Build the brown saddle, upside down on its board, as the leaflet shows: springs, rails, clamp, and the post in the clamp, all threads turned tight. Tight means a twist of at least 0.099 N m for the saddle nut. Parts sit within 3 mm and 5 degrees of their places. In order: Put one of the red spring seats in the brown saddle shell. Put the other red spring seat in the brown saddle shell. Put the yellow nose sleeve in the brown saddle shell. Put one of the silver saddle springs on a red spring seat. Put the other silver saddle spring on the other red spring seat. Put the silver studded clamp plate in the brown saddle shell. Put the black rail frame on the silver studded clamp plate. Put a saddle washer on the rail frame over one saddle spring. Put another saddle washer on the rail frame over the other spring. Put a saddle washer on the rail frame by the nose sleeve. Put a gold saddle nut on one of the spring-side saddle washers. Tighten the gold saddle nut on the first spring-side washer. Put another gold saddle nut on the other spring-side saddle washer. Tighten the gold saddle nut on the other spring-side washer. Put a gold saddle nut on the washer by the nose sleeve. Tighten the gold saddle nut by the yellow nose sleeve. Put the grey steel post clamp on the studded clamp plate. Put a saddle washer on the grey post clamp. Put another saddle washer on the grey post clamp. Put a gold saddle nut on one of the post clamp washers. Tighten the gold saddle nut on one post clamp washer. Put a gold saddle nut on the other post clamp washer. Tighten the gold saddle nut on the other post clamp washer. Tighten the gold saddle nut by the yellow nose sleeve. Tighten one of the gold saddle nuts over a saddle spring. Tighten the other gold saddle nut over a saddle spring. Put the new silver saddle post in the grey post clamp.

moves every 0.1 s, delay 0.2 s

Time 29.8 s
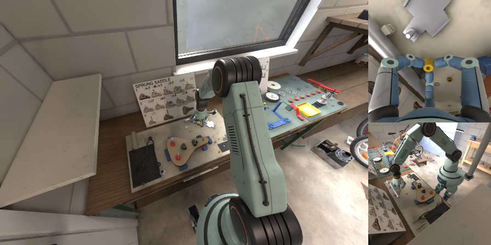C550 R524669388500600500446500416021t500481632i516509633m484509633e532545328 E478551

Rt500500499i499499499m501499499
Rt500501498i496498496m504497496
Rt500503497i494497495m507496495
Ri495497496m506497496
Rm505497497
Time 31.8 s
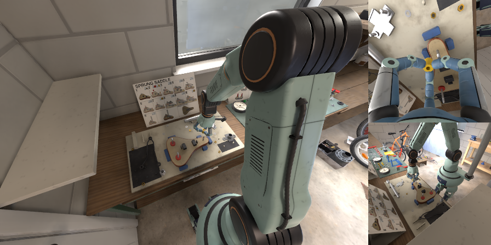C550 R527645353500600501446501416014t500483632i512506632m487507632e536518299 E478551

R501505497
R500502499
hold
hold
hold
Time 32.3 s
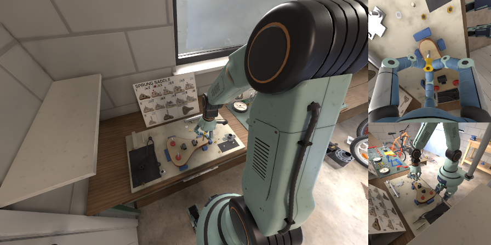C550 R527646349500600500446500416014t500483632i512506632m487507632e536516295 E478551

R500503500
R500505500
R501506500
R501505499
R500505499
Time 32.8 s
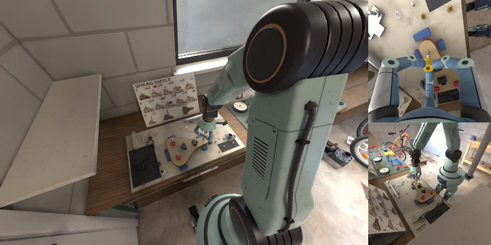C550 R527647349500600500446500416014t500483632i512506632m487507632e536516296 E478551

R500505500
R500506500
hold
R500502500
hold
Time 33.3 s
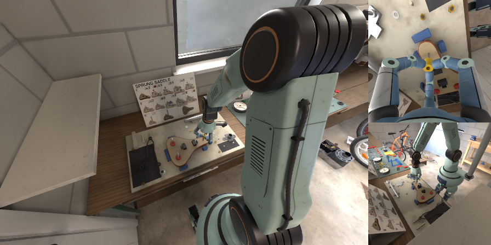C550 R528650349500600500446500416014t500483632i512506632m487507632e535518298 E478551

hold
R500506500
R500512499
R500516500
R500517500
R500514500
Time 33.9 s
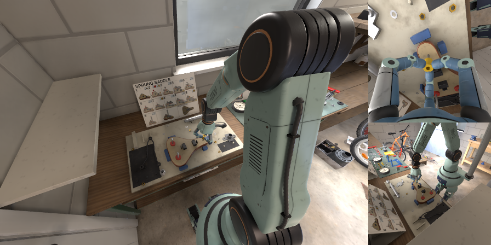C550 R528652349500600500446500416014t500483632i512506632m487507632e535519300 E478551

R500509499
R500504499
hold
hold
Rt500504497i496497497m505496497
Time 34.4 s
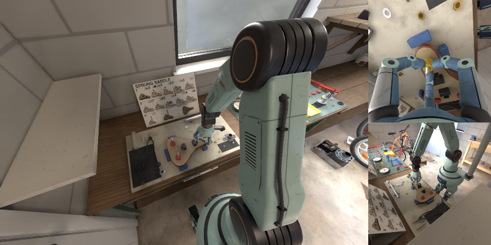C550 R527659348500600500446500416014t500483632i512506632m487507632e534522305 E478551

Rt500501499i499499499m502499499
Rt500499500i501501500m499501500
Rt500497500i503502500m497502500
Rt500496500i504502500m496502500
Rm497502500
Rt500499500i504502500m497502500
Ri503502500
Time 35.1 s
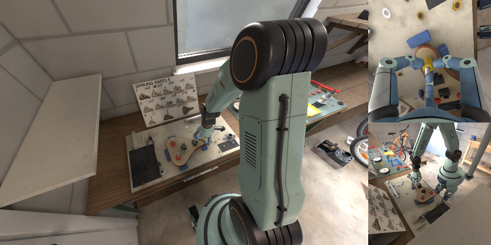C550 R527659348500600500446500416022t500479632i515508632m484509632e534522305 E478551

hold
hold
hold
R500491500
R498481499
R493470495
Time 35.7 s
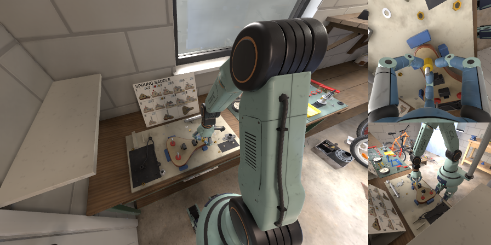C550 R527659348500600500446500416026t500479632i518510632m482510632e534522305 E478551

R486464489t500494500i505503500m495503500
R475470480t500492500i507504500m493504500
R465481473
R460491469
R459498469
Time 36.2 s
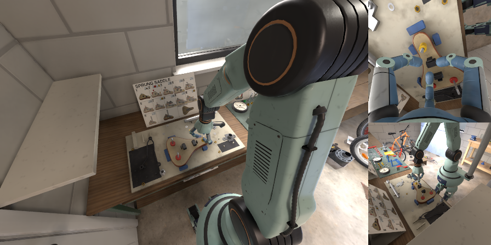C550 R521644344500600500446500416035t500474632i522512632m478512632e534514291 E478551

R460501468t500499501i501501500
R459501468500501500500
R459501468
R458502467499500501500
R458502467
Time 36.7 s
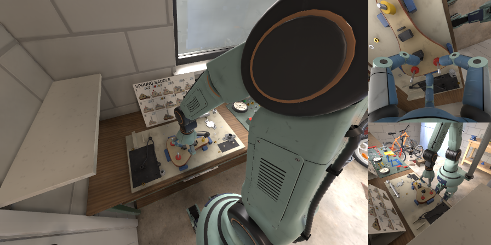C550 R499642326501600501446501416043t500470633i525515632m475514633e529511282 E478551

R459504469
R461511470
R467520473
R476529481
R484535487
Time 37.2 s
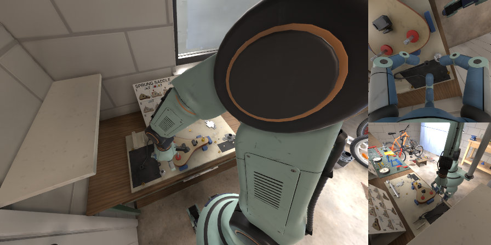C550 R477644309501600501446501416043t500470633i526515632m475514633e520513280 E478551

R493530494
R498522498
R500512500
R500504500
hold
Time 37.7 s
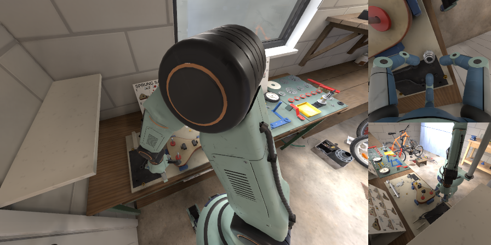C550 R470659303501600500446500416043t500470633i526515632m475515633e506521285 E478551

hold
R500509500
R501518499
R500519500
R500515500
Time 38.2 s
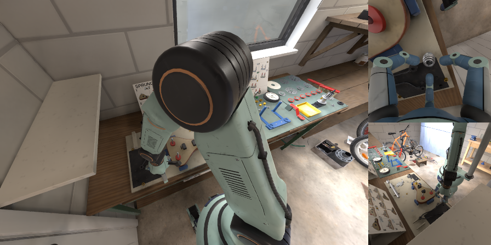C550 R470663303500600500446500416043t500470633i526515632m475515633e504522287 E478551

R500508500
hold
hold
Rt500506500i496498500m504498500
R500500500
Rt500506500i496498500m504498500
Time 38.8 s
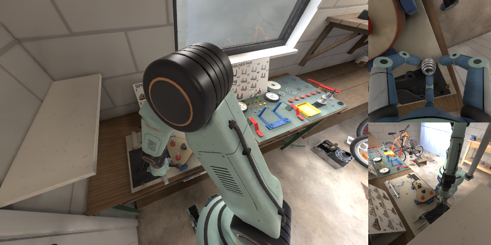C550 R470668303500600500446500416043t500470633i526515632m475515633e500526289 E478551

Rt500504500i496497500m504497500
Ri496497500m504497500
Rt500503500i496497500m504498500
Rt500498499i496498500m501500500
Ri496498500
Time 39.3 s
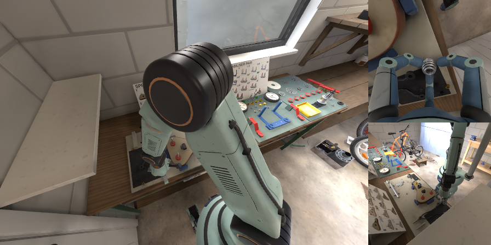C550 R470668303500600500446500416030t500477633i520511632m480511633e500526289 E478551

Rt500501499i498499499m502498499
Rt500504498i496498497m506497497
Rt500506498i494497496m509495495
Rt500503499i496498498m506497497
hold
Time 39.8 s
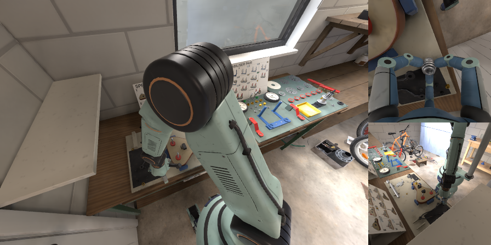C550 R470668303500600500446500416026t500478632i517509632m481510633e500526289 E478551

Ri496499498
hold
hold
R501492500
R502482502
R506471506
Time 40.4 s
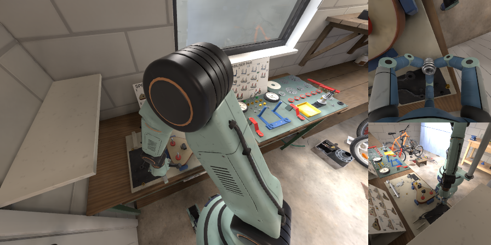C550 R470668303500600500446500416025t500478632i517509632m482510633e500526289 E478551

R511464511
R519463517
R526466522t500504498i495498497m506496496
R529470525i494498497m507496496
R528472526
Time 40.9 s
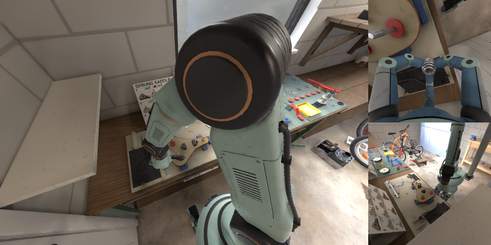C550 R475653308500600500446500416025t500478632i517509632m482510633e514517284 E478551

R524477523t500504498
R519483518
R512494511
R506504506i495499497m506497496
R502505503m507496496
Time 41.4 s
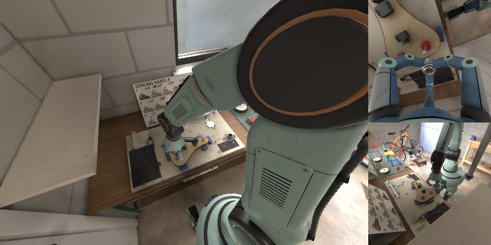C550 R489639320499600500446499416025t500479632i517509632m482510632e528511279 E478551

hold
hold
hold
R500502500
R500505500
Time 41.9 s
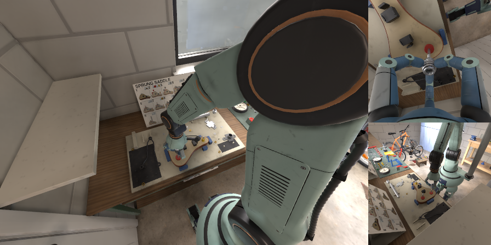C550 R490640321500600500446500416025t500479632i517509632m482510632e528511280 E478551

R500506501
R500506501
R500505500
R500505500
R500505500
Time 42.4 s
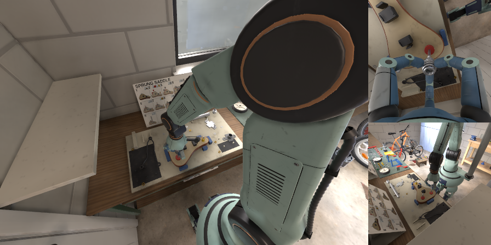C550 R490642322500600500446500416025t500479632i517509632m482510632e526512282 E478551

R500504500
hold
hold
R500508500
R500516500
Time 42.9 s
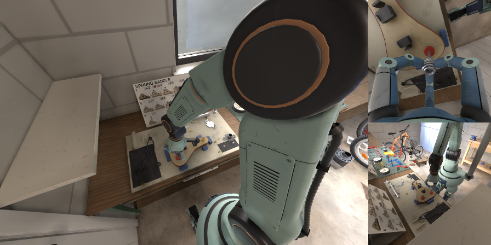C550 R490645321500600500446500416025t500479632i517509632m482510632e525513283 E478551

R500522500
R500523500
R500519500
R500512500i494498498
R500505500
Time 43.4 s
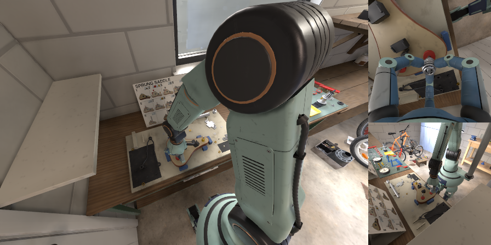C550 R490653322500600500446500416025t500479632i517509632m482510632e520516289 E478551

hold
Rt500504497
R500500500
Rt500503498i495499498m506497497
Rt500501500i498500499m502499499
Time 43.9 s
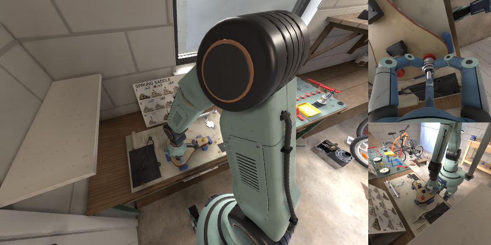C550 R490656322500600500446500416025t500479632i517509632m482510632e518518291 E478551

Rt500499500i501500500m499500500
Rt500496501i503501500m497501500
Rt500495501i504502500m496502500
Rt500496500
Rt500498500i504502500
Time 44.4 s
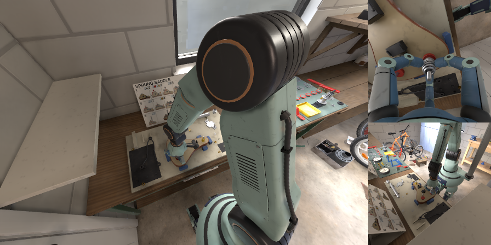C550 R490656322500600500446500416028t500477632i518510632m480511633e518518291 E478551

Ri503502500
hold
hold
hold
hold
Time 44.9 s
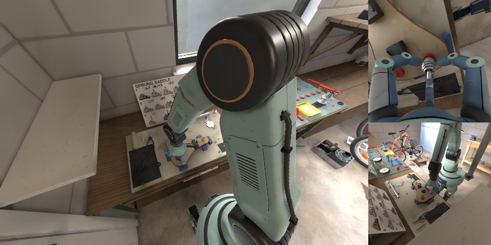C550 R490656322500600500446500416037t500474632i523513632m477513633e518518291 E478551

R502491502
R504484506t500497500i502502500m497502499
R512486517
R520492529m498502500
R526499538
R529502543
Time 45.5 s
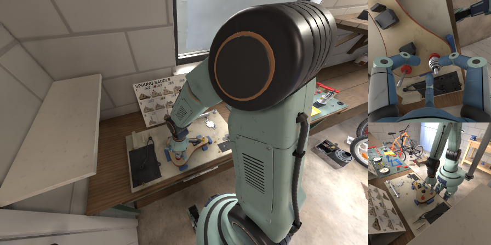C550 R494651327500600500446500416042t500471632i525514632m475514632e522516290 E478551

R531503545
R531504545
R531504545
R531503545
R531503545
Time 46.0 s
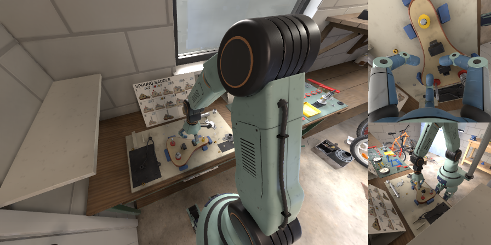C550 R509652348500600499446499416043t500471632i525515633m475515633e527520300 E478551

R532504545
R531504545
R530504545
R530504544
R531504545
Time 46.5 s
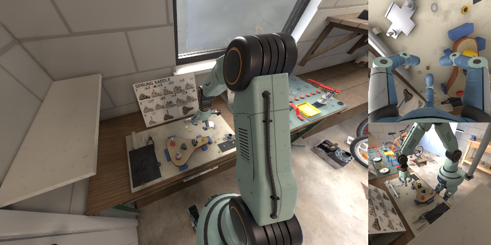C550 R527654375500600499446499416043t500471632i525515633m475515633e534529314 E478551

R531503545
R530503544
R531504545
R531504545
R529504542
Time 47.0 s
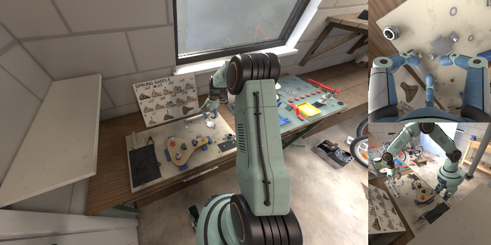C550 R544655399500600499446499416043t500471632i525515633m475515633e542542327 E478551

R524504535
R516508524
R509511513
R503508505
hold
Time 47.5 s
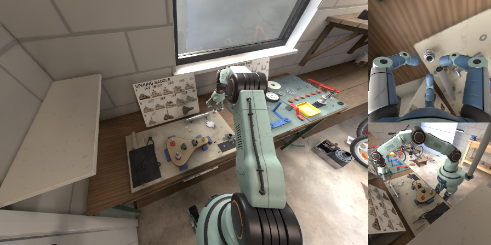C550 R557658417500600499446499416043t500471632i525515633m475515633e549561338 E478551

hold
hold
R499505498
R499510496
R499514496
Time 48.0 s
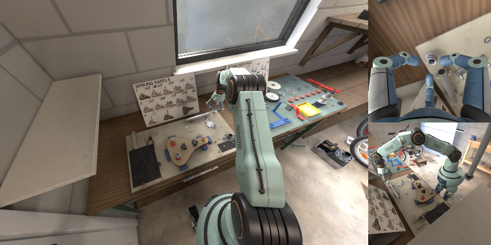C550 R557660418500600500446500416043t500471632i525515633m475515633e550563339 E478551

R499516497
R500514499
R500509500
hold
R500501500
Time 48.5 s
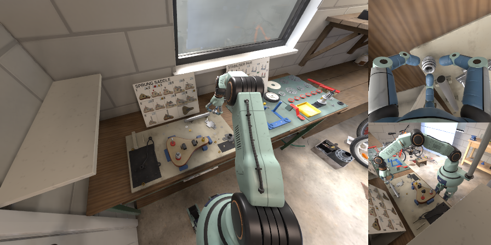C550 R557667416500600500446500416043t500471632i525515633m475515633e550565340 E478551

Rt500506500i496497500m504497500
hold
Ri496497500m504497500
Rt500503500i496498500m504497500
Ri496498500m504498500
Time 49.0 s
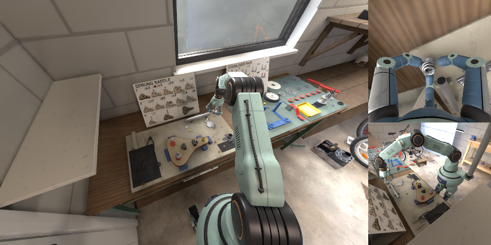C550 R557668417500600500446500416034t500476632i522513633m478513633e550566340 E478551

Rt500502500i496498500m505498500
Rt500503500i496498500m505498500
Rt500499500i499500500m501500500
Rt500501499i497498498m503498498
Rt500503497i494497496m506496495
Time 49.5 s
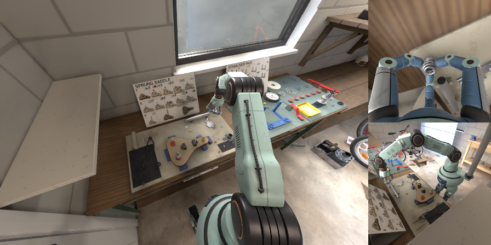C550 R557668417500600500446500416027t500478633i518510633m482511633e550566340 E478551

Rt500505497i493496495m507495495
Rt500503498i496498497m505498497
Rt500502499i496498498m504498498
hold
hold
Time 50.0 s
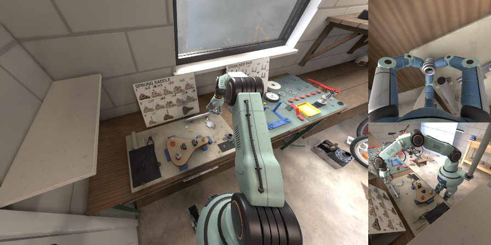C550 R557668417500600500446500416025t500478632i517510632m482510632e550566340 E478551

R499491500
R497481498
R491472491
R483469482
R473475474
